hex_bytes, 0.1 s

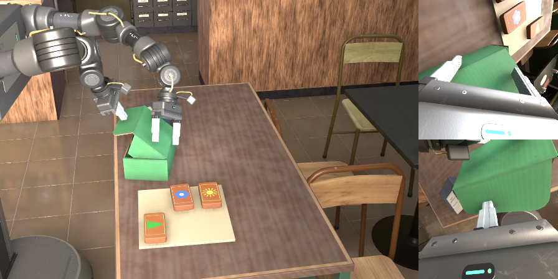R -279 792 1512, 34 88 33, -6 37 -93, 0. L -138 860 1473, -3 82 -57, -48 -52 -71, 110. Base. Camera 1824, 0 50 86, 100 0 0

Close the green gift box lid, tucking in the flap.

7FC819856800800800FFF80080080080080080000E800800800
